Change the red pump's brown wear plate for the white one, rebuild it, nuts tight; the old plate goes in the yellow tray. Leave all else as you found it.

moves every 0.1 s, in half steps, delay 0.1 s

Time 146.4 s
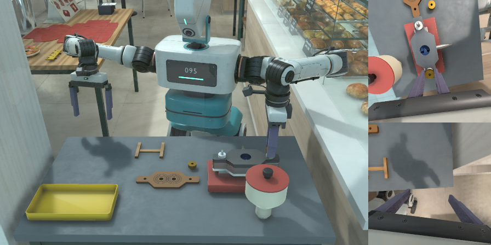C532 R402678554497599487403500523128e372631628 L559670480500600500505500600028e614617529

hold
L500500500500500500500
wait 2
L500500500500546500500
L500500500500594500500
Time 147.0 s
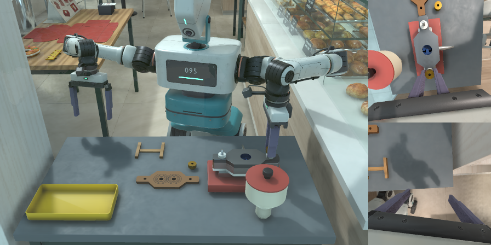C532 R402678554497599487403500523128e372631628 L559670480500600500505500600027e614616529

L500500500500610500500
L500500500500610500500e499502498
L500500500500612500500
L500500500500612500500
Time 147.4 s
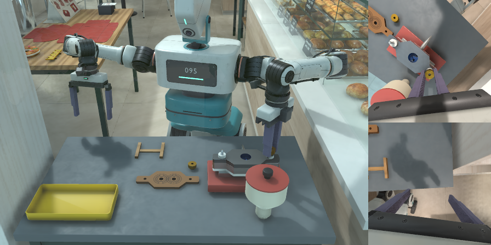C532 R402678554497599487403500523128e372631628 L559671481500600500576500565027e614618529

L500500500500612500500
L499500498500612500500
L499500498500612500500e499504498
L499500498498610501500
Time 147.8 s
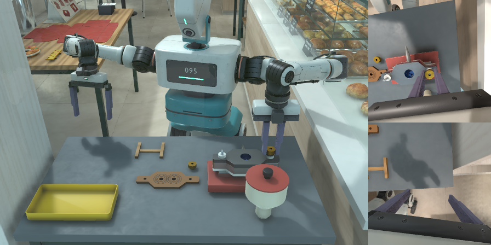C532 R402678554497599487403500523128e372631628 L559671481500600500599500486027e615621528

L499500498498610501500
L497500499500612500500
L497500499500612500500e498504496
L497500499498612501500
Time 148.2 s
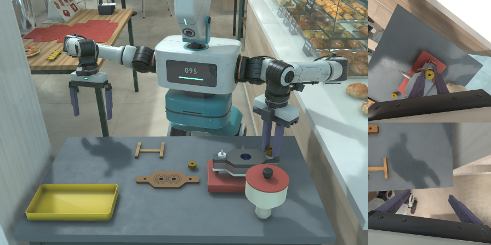C532 R402678554497599487403500523128e372631628 L559671481500600500556500417027e614622527

L497500499498612501500
L497500499500612500500e499504498
L498500501500612500500
L498500501500612500500
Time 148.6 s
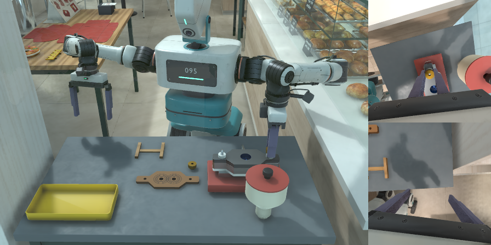C532 R402678554497599487403500523128e372631628 L559671480500600500476500403027e615623526

L496500502500612500500
L496500502500612500500e499502498
L496500502500612500500
L498500501500612500515
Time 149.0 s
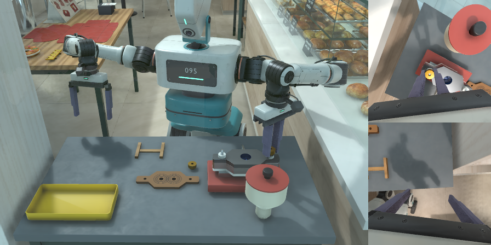C532 R402678554497599487403500523128e372631628 L559671480500600500408500462027e614625526

L499500503500612500500
L499500503500596500500e503504501
L499500503500518500500
L499500503500436500500
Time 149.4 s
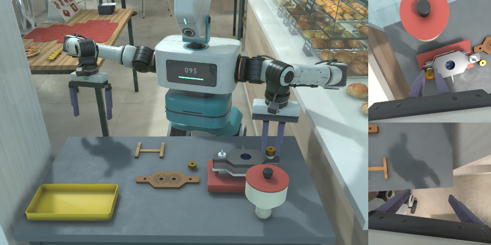C532 R402678554497599487403500523128e372631628 L559671480500600500402500521039e614626525

L500500500500396500500e502492504
L500500500501388502500
L500500500501388502500
L500500500500390500500
